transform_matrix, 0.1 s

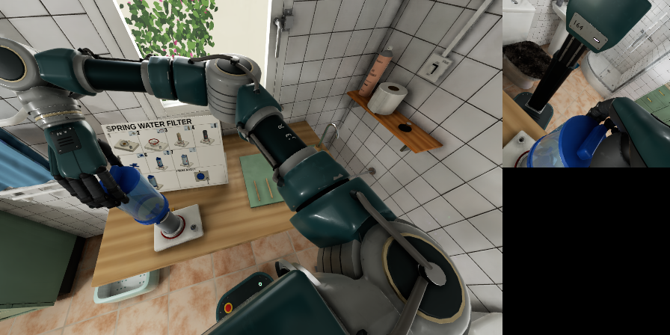R 438 109 340, 0 0 -100, -100 8 0, 79, tips 15 2 125, 20 96 125, 4 95 125, -13 90 122, -28 92 108. Base. Head -31 53. Camera 118 -39 657, 51 -31 -80, -51 -86 0
matrix: -0.081 -0.997 0.000 0.438 -0.997 0.081 -0.002 0.109 0.002 0.000 -1.000 0.340; gripper: 0.079; thumb: 0.015 0.002 0.125; index: 0.020 0.096 0.125; middle: 0.004 0.095 0.125; ring: -0.013 0.090 0.122; little: -0.028 0.092 0.108
base: 0.000 0.000 0.000
head: -0.540 0.926

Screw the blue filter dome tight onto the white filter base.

matrix: -0.038 -0.999 -0.001 0.438 -0.999 0.038 -0.002 0.108 0.002 0.001 -1.000 0.332; gripper: 0.064; thumb: 0.016 0.029 0.124; index: 0.019 0.078 0.126; middle: 0.005 0.086 0.125; little: -0.028 0.092 0.109
